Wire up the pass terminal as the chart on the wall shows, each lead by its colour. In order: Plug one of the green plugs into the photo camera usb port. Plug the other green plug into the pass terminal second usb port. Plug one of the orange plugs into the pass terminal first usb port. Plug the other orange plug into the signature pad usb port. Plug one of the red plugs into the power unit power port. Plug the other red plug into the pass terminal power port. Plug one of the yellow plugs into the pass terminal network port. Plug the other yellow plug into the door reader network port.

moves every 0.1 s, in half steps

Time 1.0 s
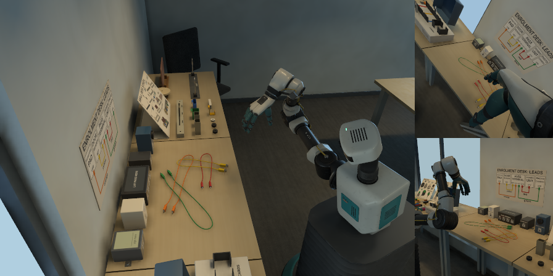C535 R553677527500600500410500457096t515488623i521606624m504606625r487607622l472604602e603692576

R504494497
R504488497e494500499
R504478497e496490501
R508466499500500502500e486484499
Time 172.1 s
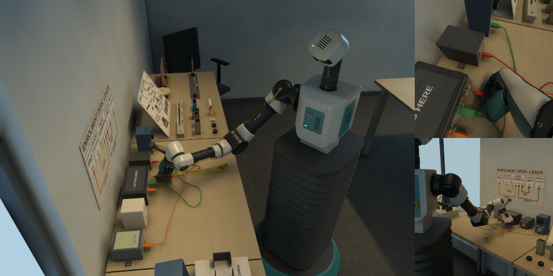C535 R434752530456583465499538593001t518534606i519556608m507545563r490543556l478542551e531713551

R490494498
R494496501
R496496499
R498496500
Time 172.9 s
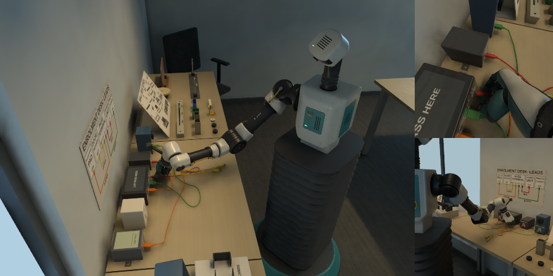C535 R431752530456583466499538593001t518534606i519556608m507545563r490543556l478542551e529711549

R496496497500500500500t502508496i501492496
Rt502509496i501491496
Rt502510496i502490495
Rt502511495i502489494
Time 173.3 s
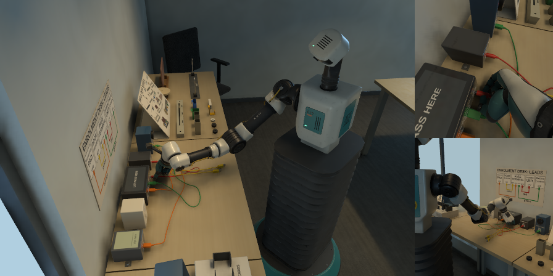C535 R431752530456583466499538593001t518535606i519556608m507545563r490543556l478542551e529710548

hold
hold
R496494497t503516491i503485490
R494494497t504519489i504482488
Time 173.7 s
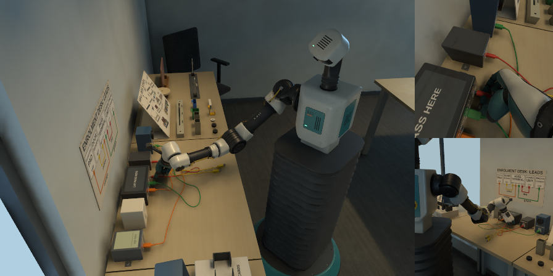C535 R431752529456583466499538593000t517535606i519556608m507545563r490543556l478542551e529710548

R492494497
R492494497t504519489
R492494497
R492494497
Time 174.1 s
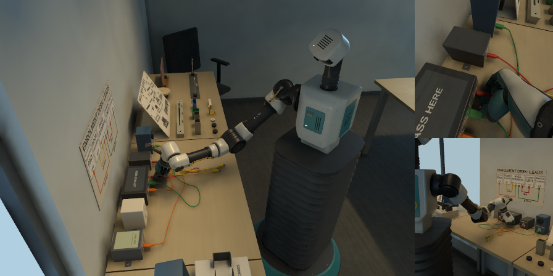C535 R430752529456583466499537593000t517536606i519556608m507545563r490543556l478542551e528709547

R492494497
hold
R492492497
hold
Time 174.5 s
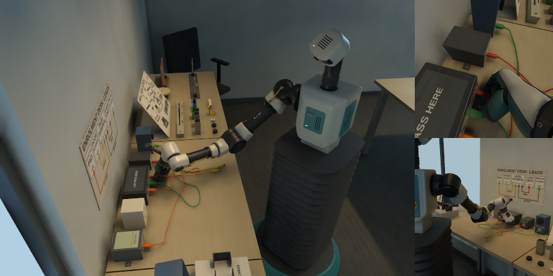C535 R430753529456583466499537593000t517536606i519556608m507545563r490543556l478542551e528709547

hold
hold
R490492498
R488492498
R486492497
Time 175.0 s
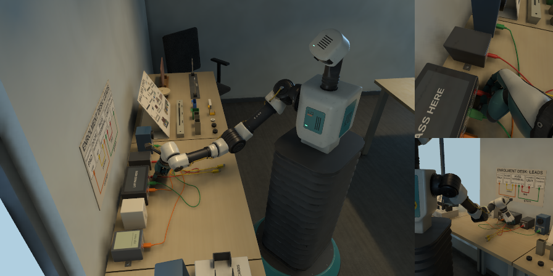C535 R429752529456583466499538593000t517536606i518557608m507545563r490543556l478542551e528709547

R487494496
R491492496
R491492496
hold
hold
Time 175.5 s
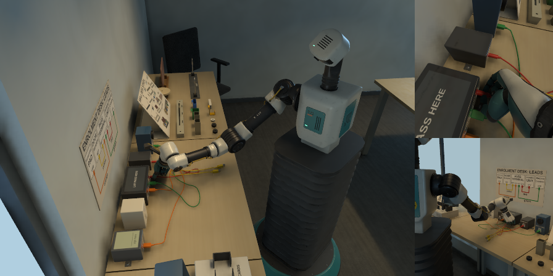C535 R429753529456583466499538593000t517536606i518557608m507545563r490543556l478542551e527708546

R496492501
R502494502
R504494503
R506494503
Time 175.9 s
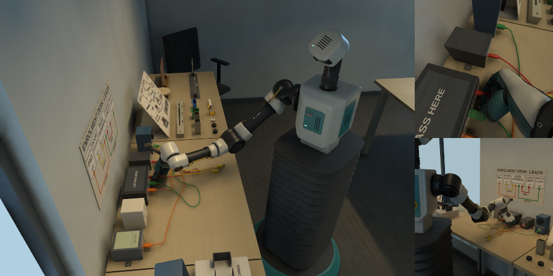C535 R429753529456583466499538593000t518535606i519556608m507545563r490543556l478542551e528709547

R502494502
R500494502
R498494502
hold
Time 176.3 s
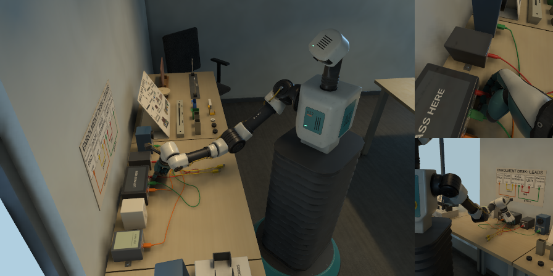C535 R429753529456583466499538593000t518535606i519556608m507545563r490543556l478542551e528709547

hold
R500494500t503515492i503486491
R502494498t501505498i501495498
Rt500499500i500501500
R502494498t500496501i499503500
R504488499t500495501i499505500
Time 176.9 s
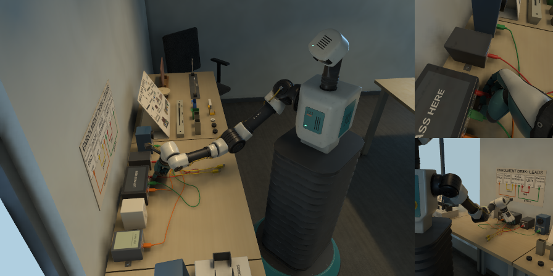C535 R429752529456583466499538593003t517534607i518558608m507545563r490543556l478542551e528709547

R506480499
R510472500t500499499
R518468501i500502500m500499502r500499502l500499501
R530464503m500499505r500498503l500499503
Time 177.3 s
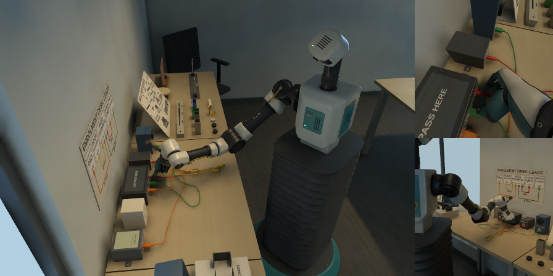C535 R431748529456583466499538593008t517530606i518562608m507545563r490543557l478542551e528710548

R536466505m500499507r500499503l500499503
R526478503m500499507r500497504l501498503
Rm500500506r500497504l501499505
Rr500498504
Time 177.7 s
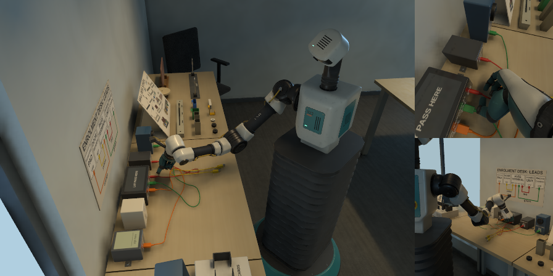C535 R436744530456583466499538593007t517531606i518563608m507543571r490540562l479539555e531713551

Rm500500503
Ri500500499r500500502l500500502
Rr500500502
Rr500501501
Rr500501501
hold
Rt501497504i499504506
